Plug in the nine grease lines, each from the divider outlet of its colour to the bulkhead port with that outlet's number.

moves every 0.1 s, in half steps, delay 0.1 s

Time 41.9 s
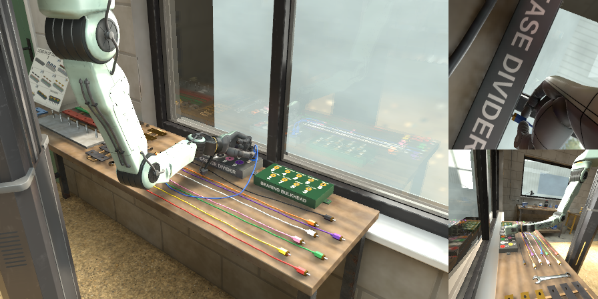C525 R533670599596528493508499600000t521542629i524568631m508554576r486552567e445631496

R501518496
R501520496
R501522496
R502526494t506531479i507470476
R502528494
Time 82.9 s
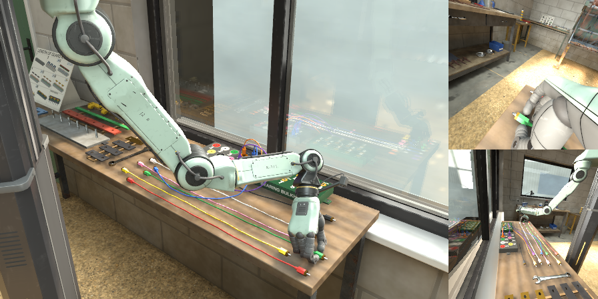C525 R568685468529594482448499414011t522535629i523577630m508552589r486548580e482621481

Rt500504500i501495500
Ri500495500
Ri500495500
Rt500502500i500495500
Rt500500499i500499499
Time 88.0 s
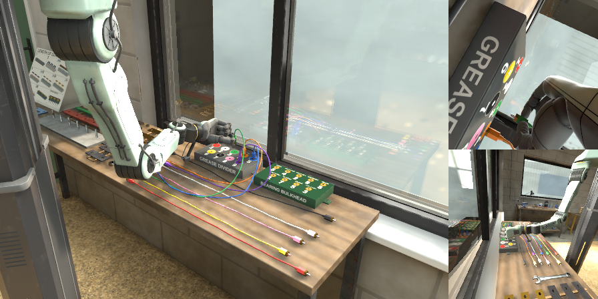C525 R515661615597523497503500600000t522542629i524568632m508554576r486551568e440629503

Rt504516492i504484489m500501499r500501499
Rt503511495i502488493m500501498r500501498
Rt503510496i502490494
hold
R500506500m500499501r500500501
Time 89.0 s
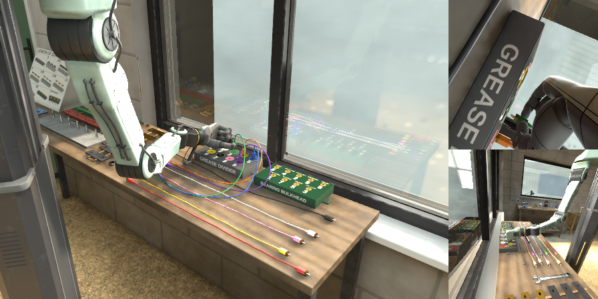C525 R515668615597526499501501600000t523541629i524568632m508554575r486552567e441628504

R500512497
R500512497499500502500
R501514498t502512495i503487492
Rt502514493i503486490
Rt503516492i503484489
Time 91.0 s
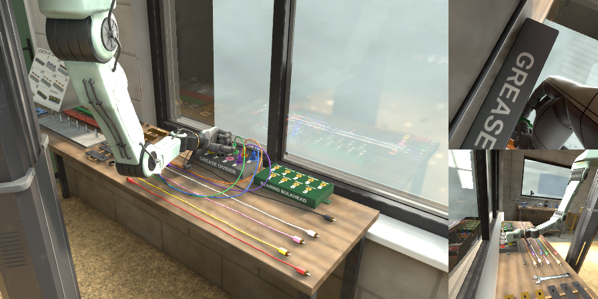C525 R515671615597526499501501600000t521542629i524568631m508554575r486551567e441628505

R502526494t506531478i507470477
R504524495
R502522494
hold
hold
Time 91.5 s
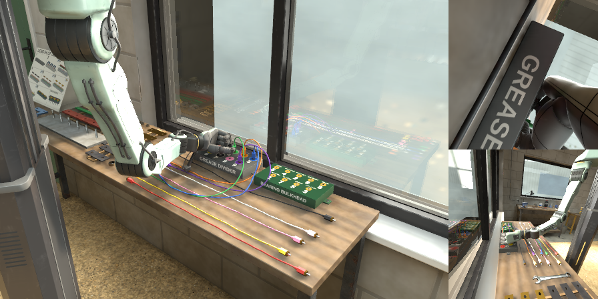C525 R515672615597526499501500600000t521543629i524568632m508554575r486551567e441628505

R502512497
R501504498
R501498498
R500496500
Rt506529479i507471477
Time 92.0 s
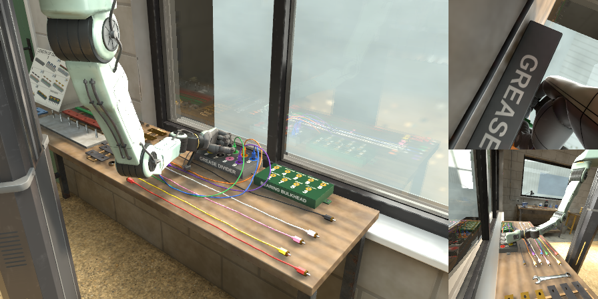C525 R515672615596527499501502600000t521543629i525568632m508554575r486551567e441628505

R500496500t505526483i506474481m500501499r500501499
Rt504522486i505477484
Rt504524485i505476483
R500500500t505527482i506474480
Rm500500501r500500501
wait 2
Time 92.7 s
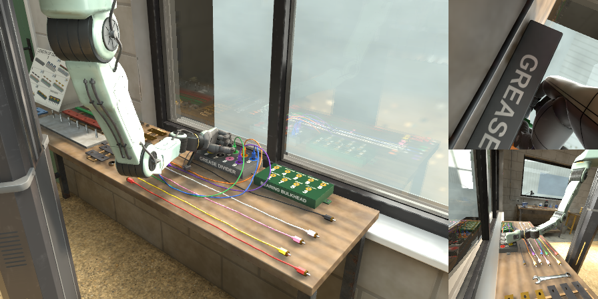C525 R515672615597526499501501600000t522543629i525568632m508555574r486552566e441628505

Rt504523485i505477484
R500498500t501510494i502489494
Rt500499500i500499500
Ri500501500
R502498501t500499500
Ri500502500
Rt500498500i500503500
Rt500495500i499508500m500499503r500499502
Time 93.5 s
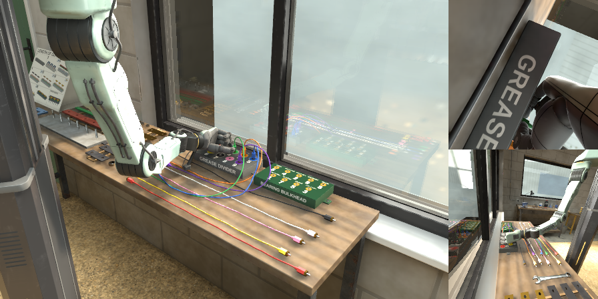C525 R514672615596526499501501600003t522540629i525569632m508555575r486552567e441628505

Rt500491500i499509499m500499506r500498506
Rt500491500m500500507
Rt500497500m500500507r500499506
Rt500501500m500500507r500499506
Rm500499506r500499505
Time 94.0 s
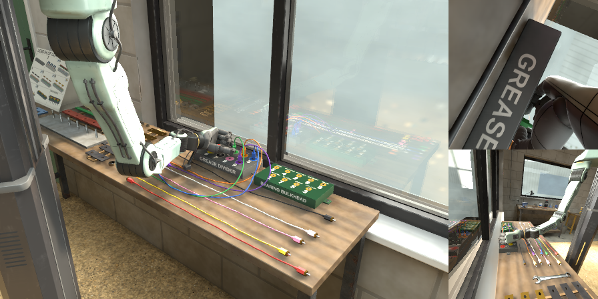C525 R515672615596526499501501600016t522531629i524579631m508554583r486550573e441628505

R498500499t501502499i500499499m500499504r500498504
R496500499
R484498498
R471492499502502501500m500500501
R456480495503506507500
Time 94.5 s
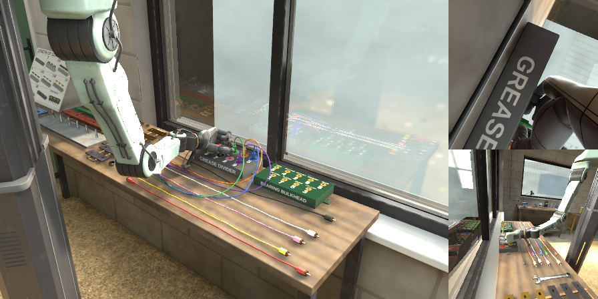C525 R514672615596526499501501600012t522534628i524578630m508553589r486548579e441628505

R446466493503512512500
R452444478506524522500
R467426461513540534500
R486430441517552542500
R507442426518560543500
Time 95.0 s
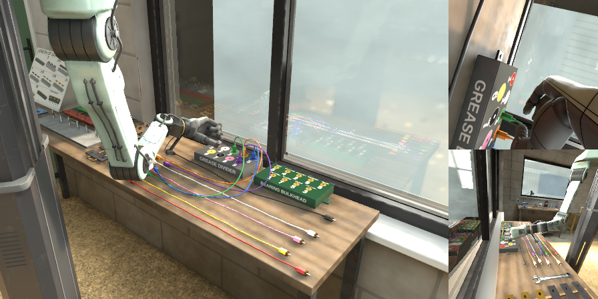C525 R501660609589543484519496598012t523535628i524578630m508553590r486548579e436629503

R523456413522566538500
R531466406524570535500
R537478401528570530500
R541484396528570526500
R543492393529570521500
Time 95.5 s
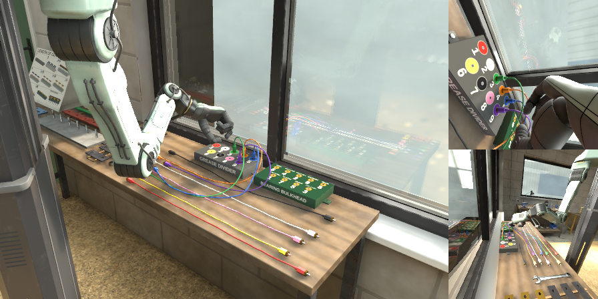C525 R504651587553574458568493573012t523534628i524578630m508553590r486548579e440628504

R544496391531572515500
R548500389532572511500
R548504386533572506500
R548508386532574501500
R548512386531574498500
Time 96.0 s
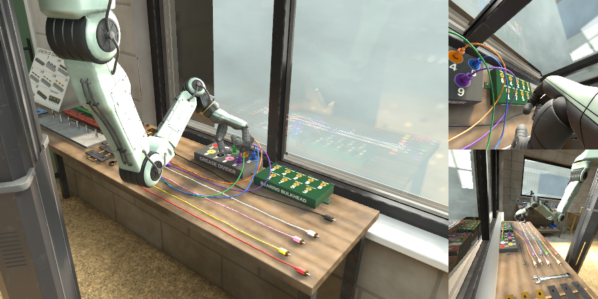C525 R514651558512593464599493515012t523534628i524578630m508553590r486548579e446631496

R549514385530574492500
R549518385528574488500
R548522386525574486500
R547524388522574484500
R549528392520574480500
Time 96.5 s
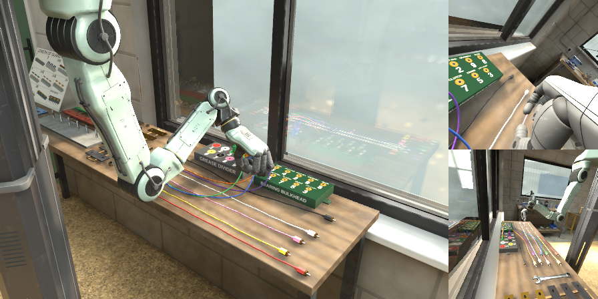C525 R527656526501600494581496441012t523534628i524578630m508553590r486548579e448633484

R549530395516576477500
R547534401515576476500
R544538409512574477500
R543542420511572478500
R541544433509570477500
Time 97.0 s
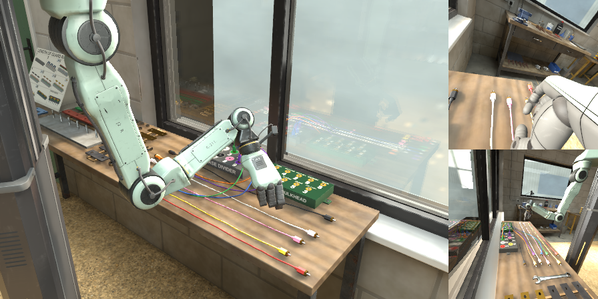C525 R540664499520598504523500403012t523534628i524578630m508553590r486548579e450634478

R532544452508560479500
R524542470507550483500
R518534486507538487500
R512524494504526491500
R506514499504514495500
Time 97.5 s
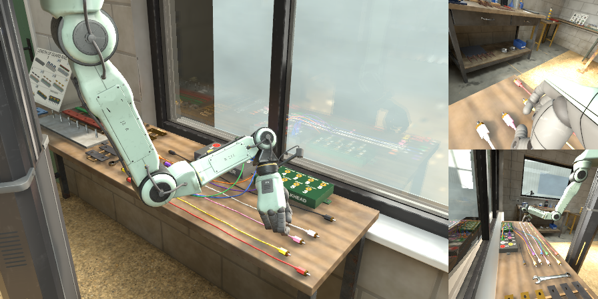C525 R549676488537593498472509404012t523534628i524578630m508553590r486548579e458632479

hold
R500500500500500500500
hold
hold
R507504497498500503500
R517508493493502507500
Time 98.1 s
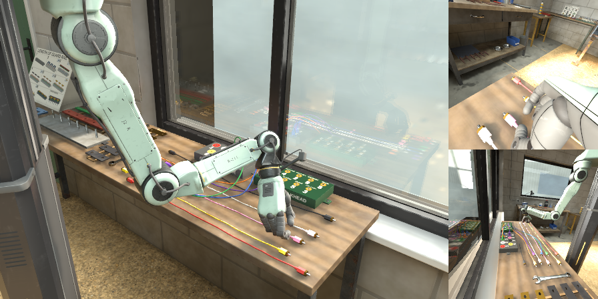C525 R550677487539592496466511406012t523534628i524578630m508553590r486548579e459632480

R524514490489502509500
R524518490489502509500
R517522493493502507500
R511522495
R505516496499500502500
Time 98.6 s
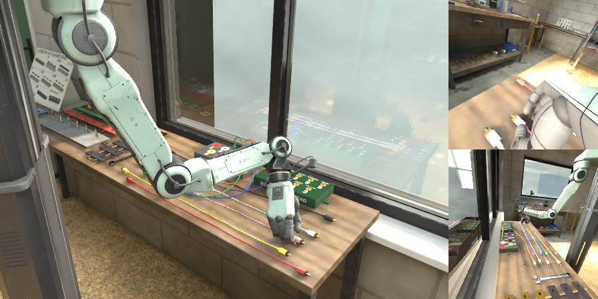C525 R555681485533594489464501407012t523534628i524578630m508553590r486548579e467628483

R501512498
hold
hold
hold
hold
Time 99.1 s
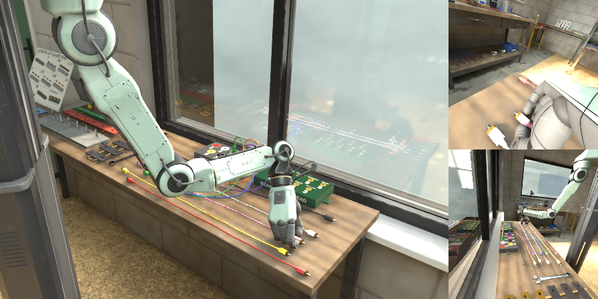C525 R556685485532594488464500407012t523534628i524578630m508553590r486548579e468628484

Rt500502500i500498500
R500502500t499504500i500496500
hold
Rt500503500i501496500
Ri500496500
Rt500502500i500496500
Ri500496500
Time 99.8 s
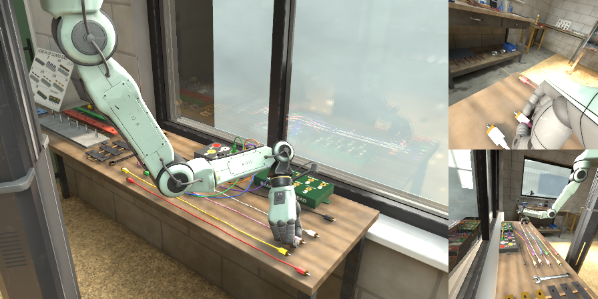C525 R556685485532594488464500407005t522539628i524573630m508553590r486548579e468628483

Rt500498500i500499500
Rt500501499i500498499m500500498r500500499
Rm500499496r500500497
R500498500t501504499i501496499r500500496
R500496500m500500496
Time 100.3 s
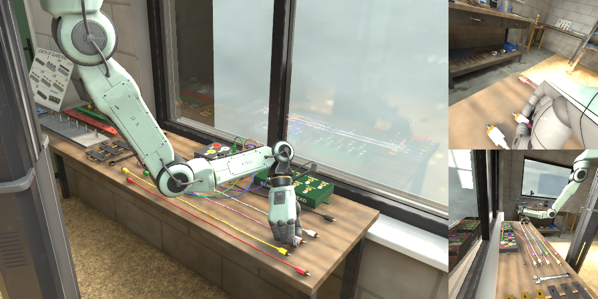C525 R556685485532594488464500407004t522539628i524571630m508553588r486548578e468628483

R500492500m500500497r500501497
R500486500t500504499i500496499m500500497
R500480500i500496498m500500496r500501497
R500474500t500503499i500497499r500501497
R500476500m500500497r500501497
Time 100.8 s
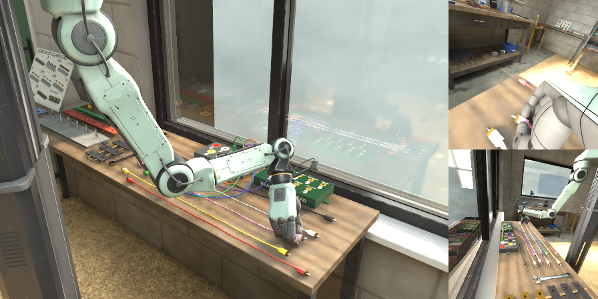C525 R556682485532594488464500407001t522540628i524568630m508552582r486549573e468628483

R500486500m500501498
hold
hold
R499482502497488500500
R496462505495472504500t501506498i501495498
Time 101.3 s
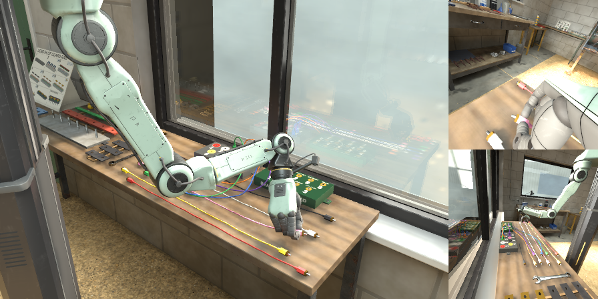C525 R556679485532594488464500407001t522541628i524568631m508553579r486550571e468628483

R489450512494460508500t501509497i502492496m500500499r500501499
R485444521495450511500t501510496i502491495r500501498
R477442535493438517500t501512495i502489494
R469442549492432521500i502488493
R463446562490428525500t502513494r500500501
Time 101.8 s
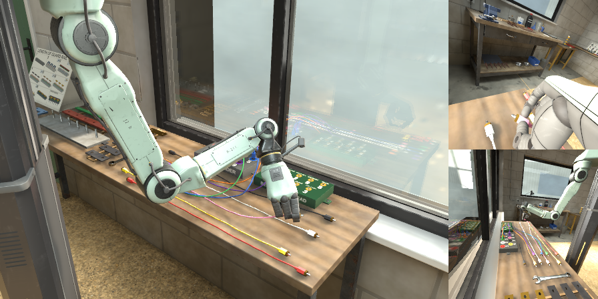C525 R553667489528596494499494400000t522541629i525568631m508553578r486551569e459632481

R459452569486428527500i502487493m500500501
R455460576481428526500t502514493
R453466582478428526500i503486492
R454472588474428526500
R454474590472430522500t502515492i502485491
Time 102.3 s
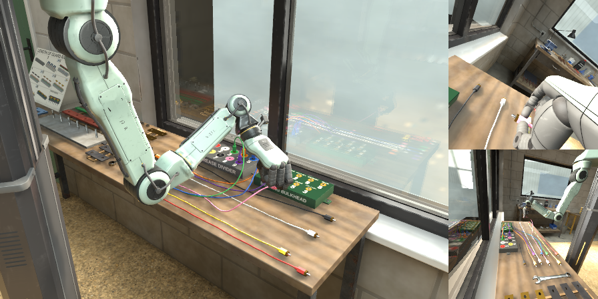C525 R540653509506599490569489428000t523542629i526568631m508553579r486551570e452633482

R452478594467430518500
R449482597465430514500t504516491i496485491m500500499
R449486601464430509500
R449490604465430504500t504518491i503483489r500500499
R451492605464430499500
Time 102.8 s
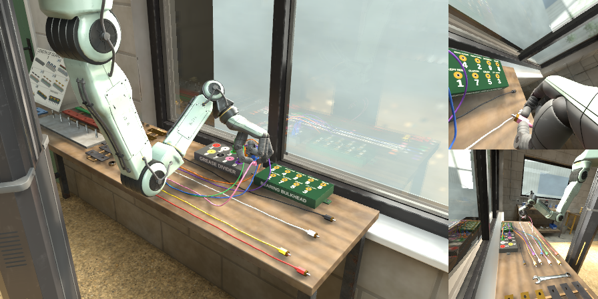C525 R526646534507592461599488491000t521542629i525568632m508553578r486551570e448632490

R452496606463430493500t504518490i502482488m500500499
R453500609464432489500
R453506609467432484500t504519489i501481486r500500499
R457512607471430479500
R461518605473430476500t504520489m500501499
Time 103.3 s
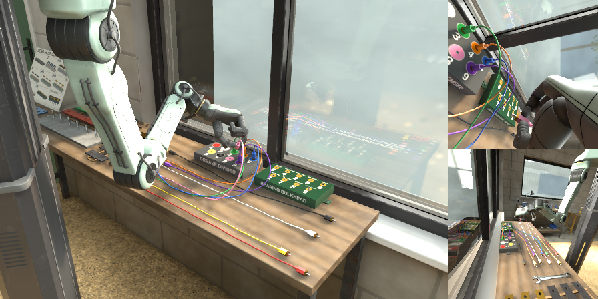C525 R515644563546572447581490557000t522542629i525568632m508553577r486551569e441631495

R466526601476430472500
R472534596478430469500
R482546583484434468500
R493554567487440471500
R503556547489450475500
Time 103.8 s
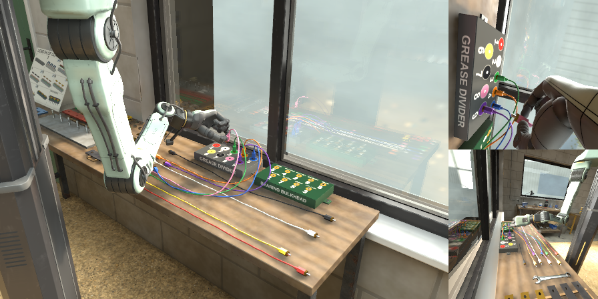C525 R508650591588542477528494596000t522542629i525568632m508554576r486551568e436633490

R510554527492460480500
R512546514496472485500
R512536504497482490500
R507520500498490496500t504519490i503481487m500500499r500501499
Rt503514492i502485490m500500498r500501498
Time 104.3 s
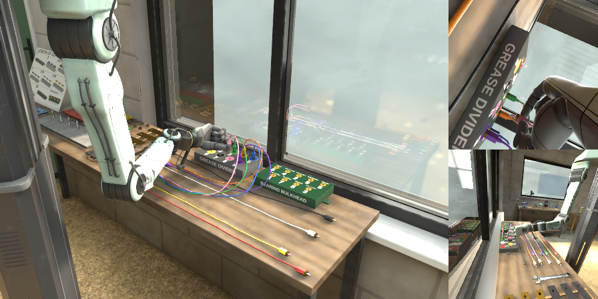C525 R509661600597525503497499600000t522542629i525568632m508554576r486551568e436635484

R501502498t503510495i501489493r500501498
Rt503509496i501490494
hold
Rm500500501r500500501
hold
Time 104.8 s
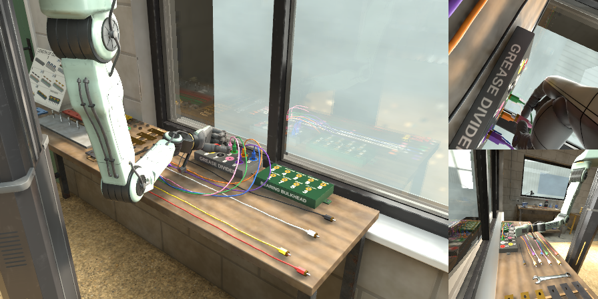C525 R510663600597524506494500600000t524542629i525568632m508554575r486552566e436635484

hold
R500512500498500499500
R502524501496500499500
R502526501
R500520500
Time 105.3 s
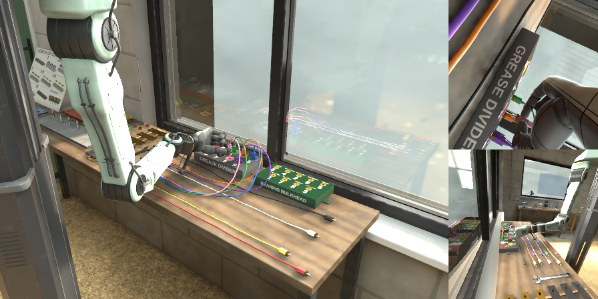C525 R510665600597524506494501600000t524542629i525568632m508554575r486552567e437635484

R500516500
R500514500
R501512498
R500512500t501511495i502489493
Rt501513494i502487492
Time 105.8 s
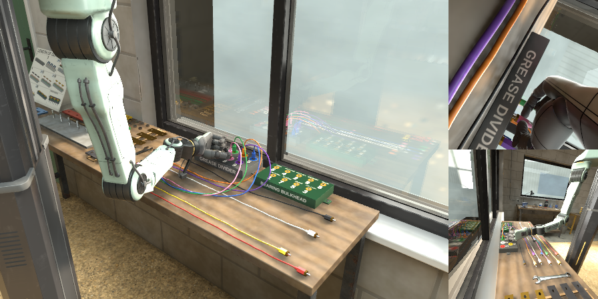C525 R510670600597524506494502600000t524542629i525568632m508554575r486552567e437634485

R501510498t502515493i502486491
Rt503517491i503484489
Rt504518490i504482488
Rt504523487i505478484
Rt505530481i506472478
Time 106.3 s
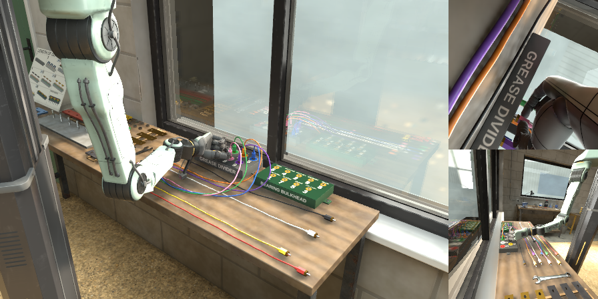C525 R510670600597524506494501600000t523542629i525568631m508554575r486552567e437634485

R501510498t506531480i507471477
R501512498t506532479i507470476
R501512498
R502516497
R502518497
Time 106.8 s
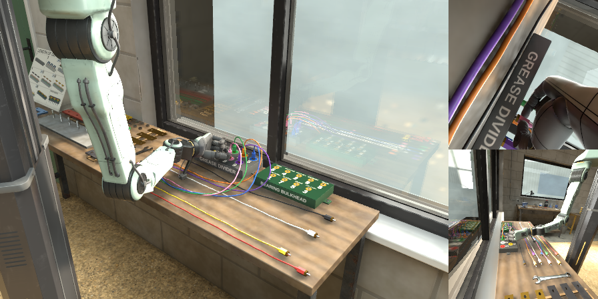C525 R510670600597524506494501600000t522542629i524568632m508554575r486552567e437634485

R502522497
R501524496
R502526494t506531478
R504522495
R504524495
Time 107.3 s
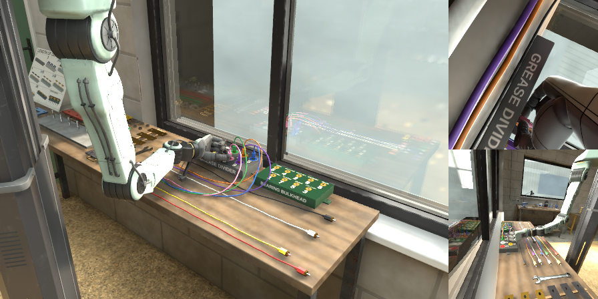C525 R510672600597524506494501600000t522543629i524569632m508554575r486552567e437634486

R504526495
hold
R504526495
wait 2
R502514497
R501506498
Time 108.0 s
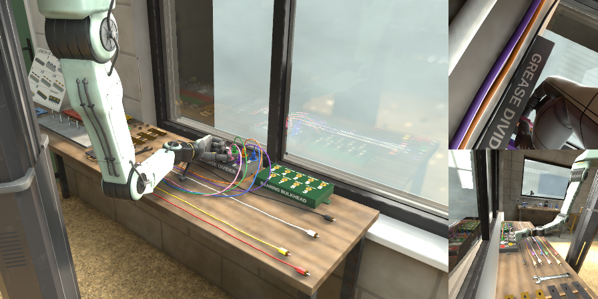C525 R510672600597524506494500600000t521543629i524569632m508554575r486552567e437634486

R503500500
R503496500
hold
hold
R500500500500500500500
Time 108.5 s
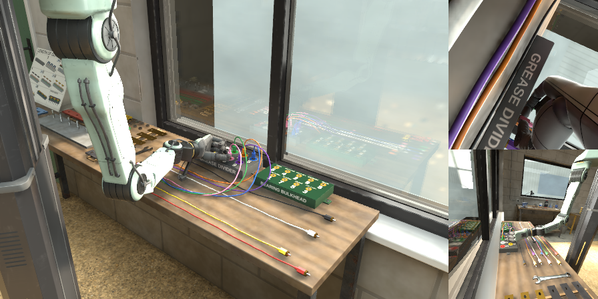C525 R510672600597524506494502600000t522543629i524569632m508554575r486552567e437634485

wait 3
Rt504527482i506473480
Rt501512494i502487493
R502498501t500499500i500499500
Ri500501500
Rt500499500
Ri500502500
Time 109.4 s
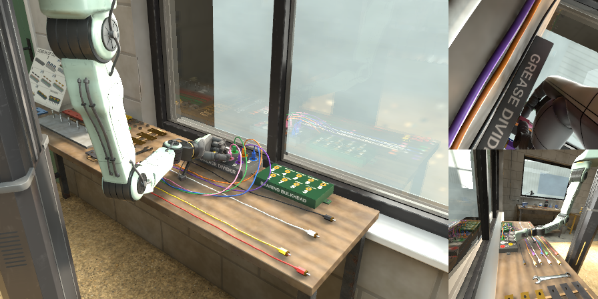C525 R510672600597524506494502600002t522542629i524570632m508554575r486552567e437634485

Rt500498500i500503500
Rt500494499i500507499m500499503r500499502
Rt500489501i499510498m500498508r500498506
Rt500492500i499507499m500498509
R500500500t500497500i499502499m500499509r500499506
Rt500502499i500499500m499500506r500499506
